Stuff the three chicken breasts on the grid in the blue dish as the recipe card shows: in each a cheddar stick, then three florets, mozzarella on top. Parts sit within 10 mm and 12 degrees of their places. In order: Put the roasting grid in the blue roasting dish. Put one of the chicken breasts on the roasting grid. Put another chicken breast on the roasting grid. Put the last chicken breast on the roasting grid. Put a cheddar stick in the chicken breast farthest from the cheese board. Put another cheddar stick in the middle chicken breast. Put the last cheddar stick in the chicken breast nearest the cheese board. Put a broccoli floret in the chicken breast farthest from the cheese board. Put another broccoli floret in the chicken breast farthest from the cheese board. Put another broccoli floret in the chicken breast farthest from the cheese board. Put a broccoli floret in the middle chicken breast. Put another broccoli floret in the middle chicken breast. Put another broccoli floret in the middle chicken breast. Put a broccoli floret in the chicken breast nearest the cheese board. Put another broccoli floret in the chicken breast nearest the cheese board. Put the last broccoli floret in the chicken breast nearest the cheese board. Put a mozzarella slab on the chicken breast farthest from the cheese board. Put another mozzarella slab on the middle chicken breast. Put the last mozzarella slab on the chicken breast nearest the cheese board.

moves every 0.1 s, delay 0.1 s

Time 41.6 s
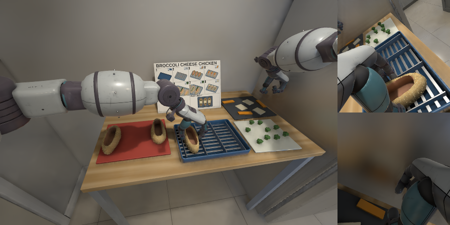C539 R662599422501600500600499503020t524530633i525587635m508554593e624509312 L531610349500600500401500487058t521483654i530406655m506403655e400541309

Li500499500m500499500
Lt500499500m500499500
Lt500502500i500497500m500497500
Lt500504500i500493500m500495500
Lt500503500i500494500m500497500
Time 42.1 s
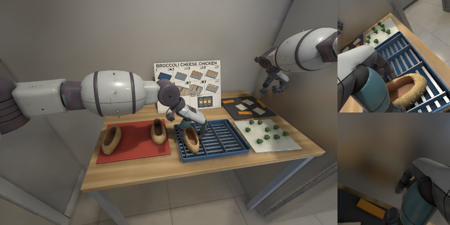C539 R662599422501600500600499503020t524530633i525587635m508554593e624509312 L531610350500600500401500487063t521486654i530403655m506401655e400541309

Lt500500499i500497500
L500498500t500498500
L500490500
L498480500500501500500t500499500m500501499e498487499
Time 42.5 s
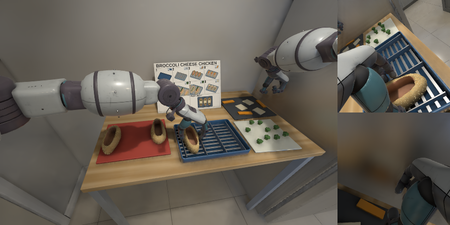C539 R662600422501600500600499503020t524530633i525587635m508554593e624509312 L531609349500600500401500487069t521487653i530398655m505397655e400540309

L491471500e493482496
L482468500
L467477499
L454488500e465498479
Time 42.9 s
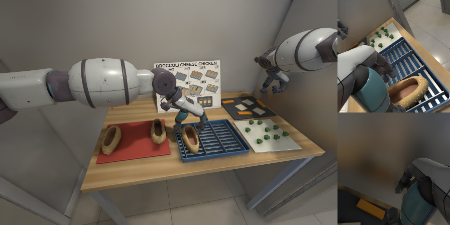C539 R662600422501600500600499503020t524530633i525587635m508554593e623509312 L526598350500600501401500488068t521486653i530398655m506398654e397535307

L446497500e460502474
L446499500499501500500e462504473
L447501499e465506473
L448501500e468505473
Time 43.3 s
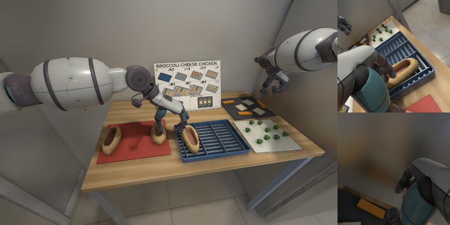C539 R662600422501600500600499503020t524530633i525587635m508554593e624509312 L504597350501600500401501488068t521486653i530398655m506398654e381535297

L447502500500501501500e468505471
L446501500e471505471
L447502499e473505471
L447500500e475503471
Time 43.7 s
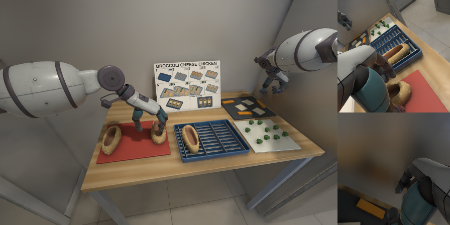C539 R662600422501600500600499503020t524530633i525587635m508554593e624509312 L484597350500600501401500489068t521486653i530398655m506398654e367538284

L447501500499501500500e476504471
L447501500e478504471
L447501500e481503473
L448501500e483501474
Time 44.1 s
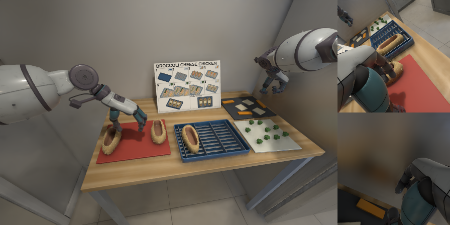C539 R662600422501600500600499503020t524530633i525587635m508554593e624509312 L459597349501600501400501490068t521486653i530398655m506398654e356540271

L452502500499501501500e486502478
L459501500e488501480
L469502500i500501500
L479502500
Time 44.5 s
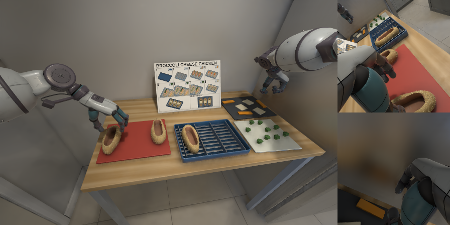C539 R662599422501600500600499503020t524530633i525587635m508554593e624509312 L440598349501600500400501491068t521486653i530398655m506398654e349540261

L489502500
hold
hold
hold
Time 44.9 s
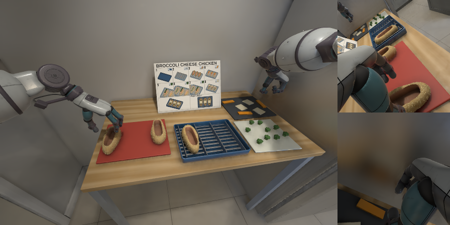C539 R662600422501600500600499503020t524530633i525587635m508554593e624509312 L435598349500600500400500491067t521486653i530398655m506398654e348541258

L500509502500501500500t500502500i500497500m500497500
L500519503
L500526502500502500500t500502500
L500527501e502507503
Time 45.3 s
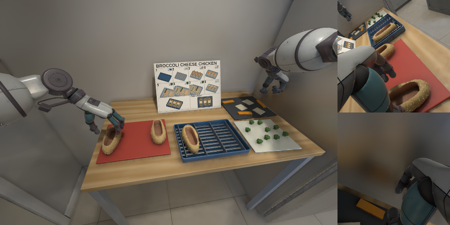C539 R662600422501600500600499503020t524530633i525587635m508554593e624509312 L435603350500600500400500492071t521487653i530396655m505396654e348543259

L501524500
L501517500
L500509500500501500500
hold
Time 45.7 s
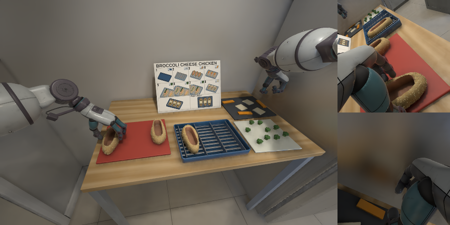C539 R662600422501600500600499503020t524530633i525587635m508554593e624509312 L436612350500600500400500494072t521488653i530396655m505396654e349546260

hold
hold
L500499499t500496500i500503500m500503500
L499499499500499500500t500492500i500506500m500507500
Lt500489500i500510500m500510500
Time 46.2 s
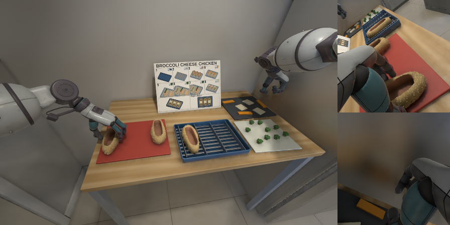C539 R662600422501600500600499503020t524530633i525587635m508554593e624509312 L436612350500600500400500494069t521486653i530397655m505397654e349546260

Lt500501500i500505500m500499500
Lt500495500m500502500
L500499500t501479497i499511498m501506498
Lt503464493i499520496m501512498
Lt503461491i499524495m501513497
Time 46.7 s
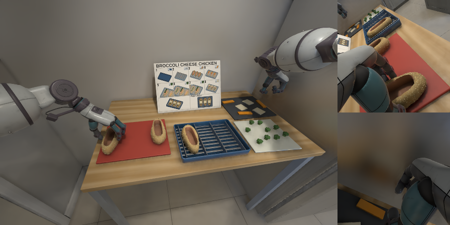C539 R662600422501600500600499503020t524530633i525587635m508554593e624509312 L435612350500600500400500493063t521484653i530402655m505399654e349546259

Lt503461490i500526495m500515497
L500497500t503461490i500526495m500516497
L500490500
L500481500t503462490
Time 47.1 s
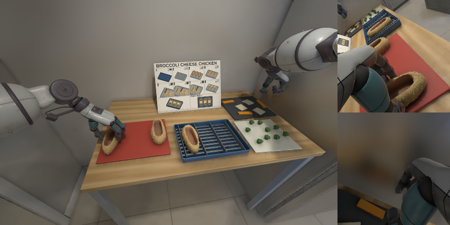C539 R662600422501600500600499503020t524530633i525587635m508554593e624509312 L435612350500600500400500493056t521479653i530404655m506401654e349546259

L501469500t503465491i499523495m500513497
L505462500t502468493i499520496m500512497e500484501
L522468501t502471494i499518497m500511498e505484510
L541481501500499501500t502473495i500517497m500510498e512489521
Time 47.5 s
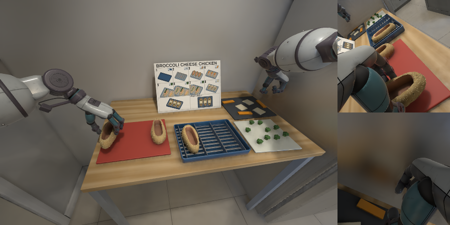C539 R662600422501600500600499503020t524530633i525587635m508554593e624509312 L436601350500600500400500493056t522480653i530404654m505402654e349542259

L553493501t502475495i500516497e515495525
L556497503501499500500t501476495i500515497m501509498e519496529
L555500502e520497529
L554500501500499499500t501473495i500517497m500510498e522498530
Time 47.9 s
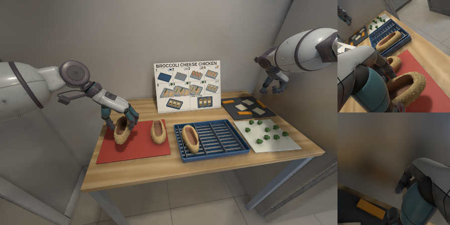C539 R662600422501600500600499503020t524530633i525587635m508554593e624509312 L456596351499600500400499492057t522480653i530404654m505402655e355539270

L555499501500498499500t502467493i499520496m500512497e524497530
L555500501t502465492i499522496m500513497e526497530
L555500502501499500500t503464492i499523496m500514497e527496529
L555501502501499500500e529496529
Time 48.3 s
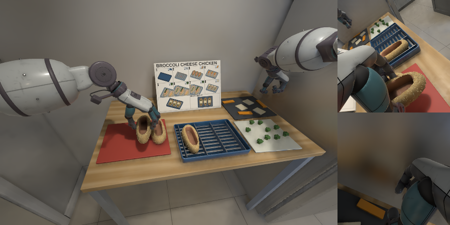C539 R662599422501600500600499503020t524530633i525587635m508554593e624509312 L479595351499600499400499490057t521480653i530404654m506402654e366537283

L555501502e531496529
L555500502501499499500t502466492i500521496m501513497e533495528
L555500502501498499500t502469493i500519496m501512497e536496528
L555499502t502471494i500518497m501511498e538495527
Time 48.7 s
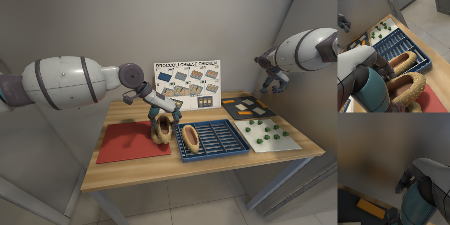C539 R662600422501600500600499503020t524530633i525587635m508554593e624509312 L502596352499600500401499489056t521480653i530405655m505403655e380535295

L555501501501499500500t502472495i500517497e540496526
L555500502t501473495m500510498e541495524
L555501502501499500500i500516497e544495523
L554501502500498499500e545495521
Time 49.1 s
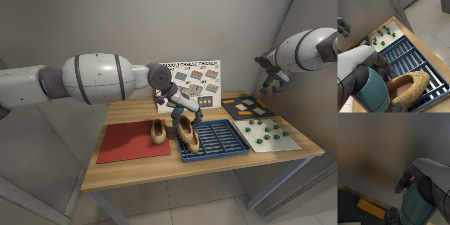C539 R662599422501600500600499503020t524530633i525587635m508554593e624509312 L526596352499600500401499487057t521481653i530405655m506402655e397533307

L549500502e540497517
L543500501501499499500e537497514
L533499501
L523498501
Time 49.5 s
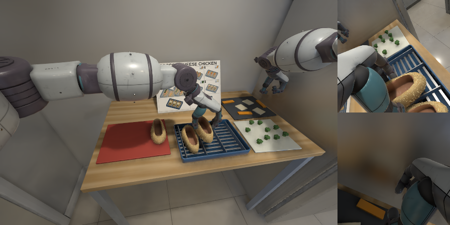C539 R662600422501600500600499503020t524530633i525587635m508554593e624509312 L546597353499600499401499485057t521481653i530405655m506402655e415532314

L510499501
hold
hold
L500500500
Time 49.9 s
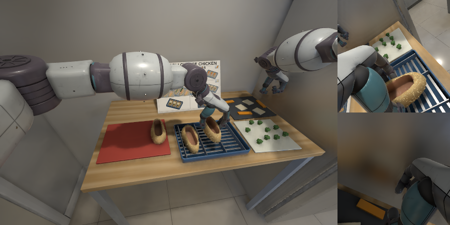C539 R662600422501600500600499503020t524530633i525587635m508554593e624509312 L553597353500600500401500485057t521481653i530405655m506402655e420532316

hold
hold
L501505499
L501511498500501500500
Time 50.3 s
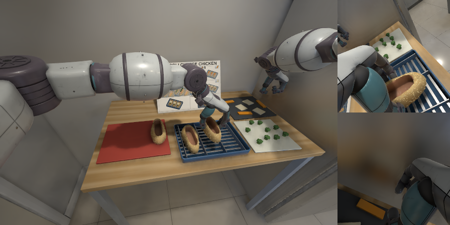C539 R662600422501600500600499503020t524530633i525587635m508554593e624509312 L553597353500600500401500485057t521481653i530405655m506402655e420532316

L501517497t502472494
L501520498500501500500e502509501
L500520499500501500500e502509501
L500518500500501500500t503470494i499518497m500511497e503509501
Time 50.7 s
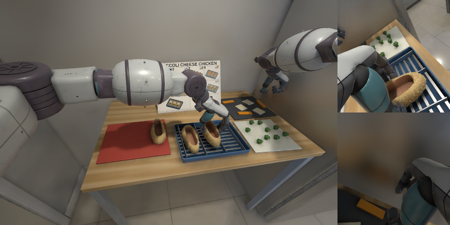C539 R662600422501600500600499503020t524530633i525587635m508554593e624509312 L553604352500600500401500486057t521481653i530405655m506402655e421536316

L500513500t503469494
L500509500m500512497
hold
L500501500
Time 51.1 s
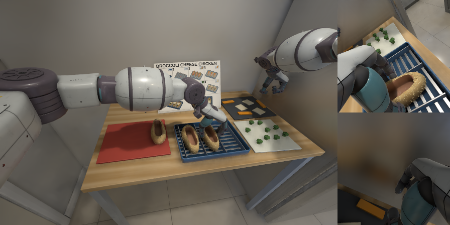C539 R662600422501600500600499503020t524530633i525587635m508554593e624509312 L553610352500600500401500487057t522480653i530404655m505402655e421539317

L500499500
hold
Lt501477496i500514498m500508498
Lt500492499i500505499m500503499
Lt500501500i500499500m500499500
hold
Li500499500
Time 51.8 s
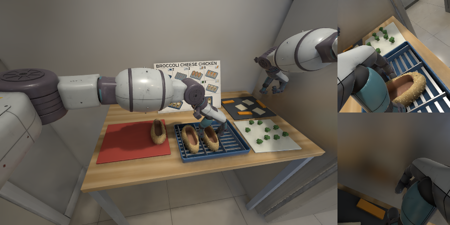C539 R662600422501600500600499503020t524530633i525587635m508554593e624509312 L553611352500600500401500487060t522482653i530403655m505401655e421540317

Lt500499500m500499500
Lt500502500i500497500m500497500
Lt500505500i500495500m500495500
hold
Lt500502500i500498500m501499500
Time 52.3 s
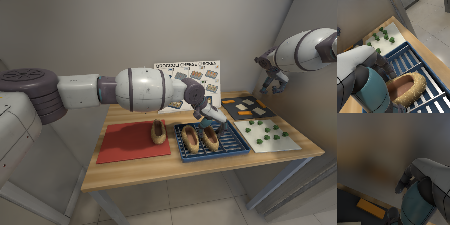C539 R662600422501600500600499503020t524530633i525587635m508554593e624509312 L553611352500600500401500487064t522485654i530401655m505399655e421539317

L500499500t500499500m501502500
L500490500i500501500
L499480500
L498474500500496500500
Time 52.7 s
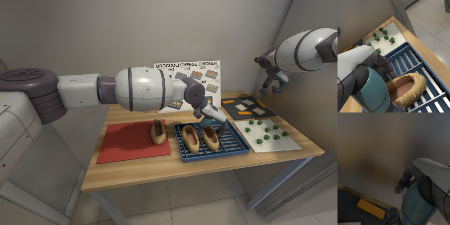C539 R662600422501600500600499503020t524530633i525587635m508554593e624509312 L553609352500600500401500487069t522487654i530398655m506398655e421539317

L496475500500491500500e496475498
L491481502500483500500
L485487503500475500500
L480492503500470500500
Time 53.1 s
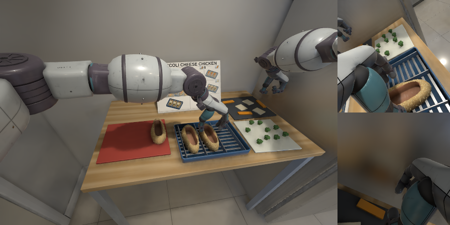C539 R662600422501600500600499503020t524530633i525587635m508554593e624509312 L552600353500600500402500478068t522486654i530398655m506398655e418529315

L477495504501467500500
L477498504501466500500e490479493
L477498504500466500500
L477499504500466501500
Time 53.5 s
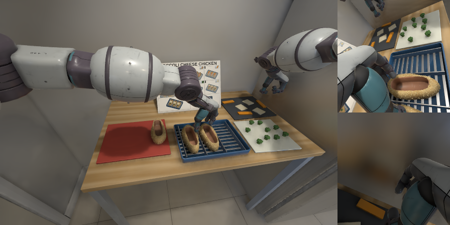C539 R662600422501600500600499503020t524530633i525587635m508554593e624509312 L542597354500600500425500433068t522486654i530398655m506398655e412519312

L476500504501466501500e501494499
L476500505501466501500e504492500
L476501504500466501500e509495502
L476501504500466502500e511495503
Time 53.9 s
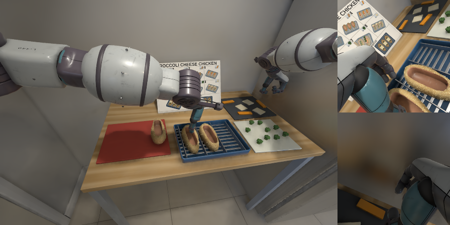C539 R662600422501600500600499503020t524530633i525587635m508554593e624509312 L532596356501600500466500406068t522486654i530398655m506398655e411516311

L476502503500466502500e513497504
L477502504500466502500e513496504
L477501504500466502500e516497505
L476500504500466502500e514501505
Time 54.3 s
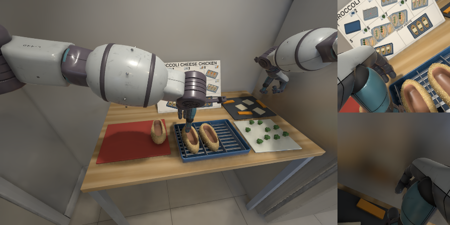C539 R662599422501600500600499503020t524530633i525587635m508554593e624509312 L522596358501600500515500401068t522486654i530398655m506398655e415514312

L476500504500466502500e514501505
L476503503499466502500e513504505
L477501504499465502500e513504505
L477503503499465502500e511510506
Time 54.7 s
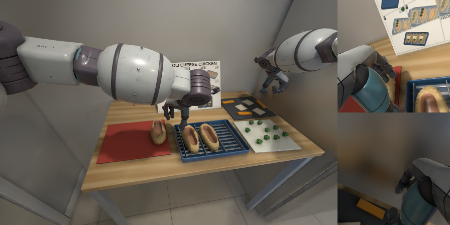C539 R662600422501600500600499503020t524530633i525587635m508554593e624509312 L512597360501600501561500421068t522486654i530398655m506398655e419515314

Re499498500 L477501504499466501500e512498503
L476503503499466501500e512489501
L476500504499466502500e514478499
L477501503499467502500e514476498
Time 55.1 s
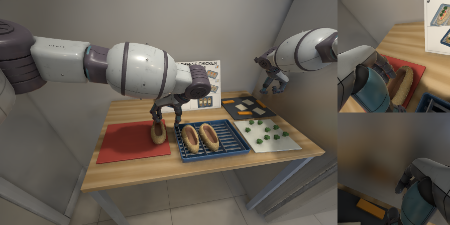C539 R662600422501600500600499503020t524530633i525587635m508554593e624509312 L502597362501600501592499460068t522486654i530398655m506398655e423515314

L478500504499468501500e511481498
L481502503499473501500e507490499
L485502502499479500500e508489499
L492501501499488500500e507488498
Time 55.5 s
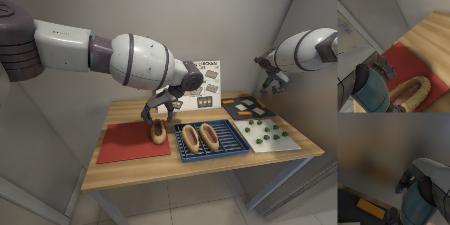C539 R662600422501600500600499503020t524530633i525587635m508554593e623509312 L492598363500600501600500504068t522486654i530398655m506398655e426508314

hold
hold
hold
L501508503t500502500i500498500m500498500
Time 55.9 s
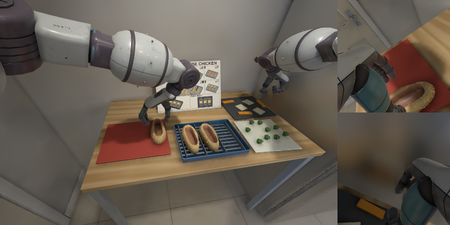C539 R662600422501600500600499503020t524530633i525587635m508554593e623509312 L491598363501600500599499515068t522486654i530398655m506398655e428505313

L502517506
L502525505i500498500
L502527503500501501500
L501524501
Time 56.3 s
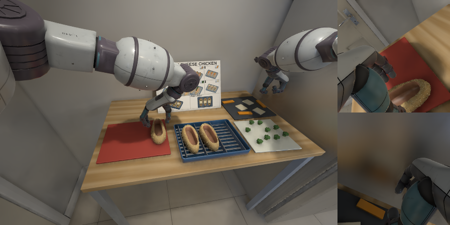C539 R662600422501600500600499503020t524530633i525587635m508554593e624509312 L491604365500600500599500514071t522488654i530397655m506396655e430509315

L500517500
L500508500
L500503500
hold
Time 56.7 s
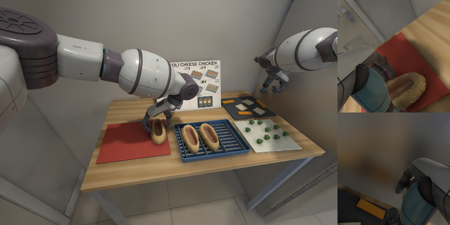C539 R662600422501600500600499503020t524530633i525587635m508554593e624509312 L491612365499600500599501514071t522488654i530396655m506396655e431514316

hold
Lt500498500i500502500m500502500
L500499500500500499500t500495500i500505500m500505500
Lt500491500i500508500m500509500
Lt499500500i499500500m500501500
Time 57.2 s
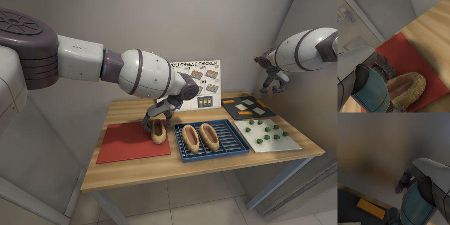C539 R662600422501600500600499503020t524530633i525587635m508554593e623509312 L491612365500600500599500514068t522486654i530398655m506398655e431514316

Lt500492499i500504499m500501499
L500499500t501477496i500513498m500506498
Lt502463492i500523496m500512497
hold
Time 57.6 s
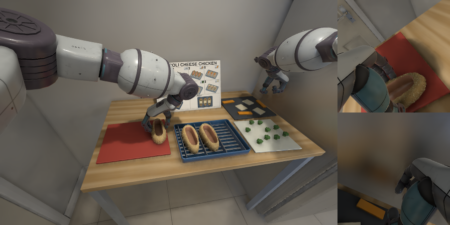C539 R662600422501600500600499503020t524530633i525587635m508554593e623509312 L491611365500600500599500514058t522480653i530403654m506400654e431514316

Lt503463491i499526495m500517497
L500497500i499527494m500518496
L500490500t503463490e501490498
L500482500t503465491i500523495m501514497
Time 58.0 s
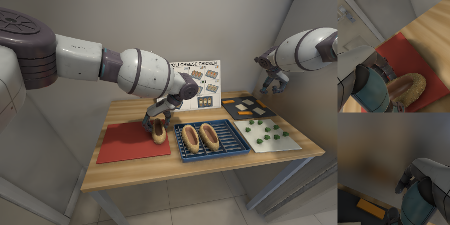C539 R662600422501600500600499503020t524530633i525587635m508554593e624509312 L491611365500600500599500514054t521479653i529406654m505404654e431514316

L501471500t503470493i500519496m501512497
L502465499500502500500t502475495i500516498m501510498
L508470499500511500500t502479496i500513498m500509498
L515482498500520500500t501481497i500512499e504484496
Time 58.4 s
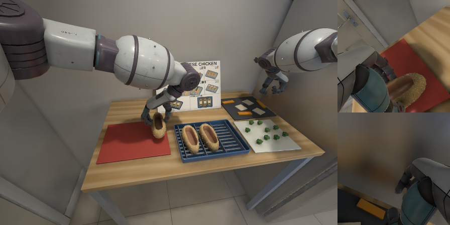C539 R662600422501600500600499503020t524530633i525587635m508554593e623509312 L492599366500600500599500511054t522479653i530405655m506403655e430507314

L524493497499527500500t501483497i500511498m500508498e508486497
L530495497500532500500t500484498i500510499e510488498
L532497497500534500500i500510498e507490498
L532498496500535500500t501480497i500512498e504492498
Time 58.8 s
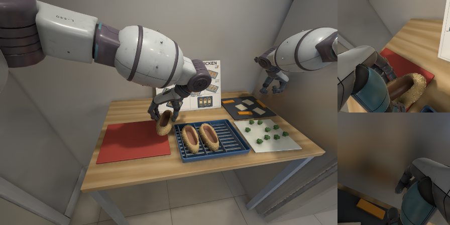C539 R662600422501600500600499503020t524530633i525587635m508554593e623509312 L502596364500600500595500470056t522480653i530405655m506403655e432501313

L532499496500535499500t501477496i500513498m500509498e502493498
L533500496500535499500t501475495e500494498
L533501496500535499500i499514497e498496498
L533501496500535499500e496497498
